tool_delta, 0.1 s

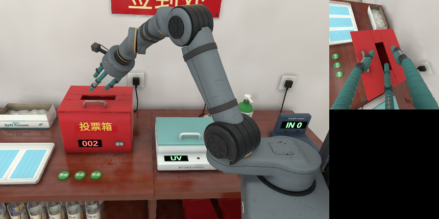R -237 443 926, -55 72 42, -35 -66 66, 60. Camera 736, 3 51 86, 100 -5 0

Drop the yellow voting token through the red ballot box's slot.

R503510456501500500536
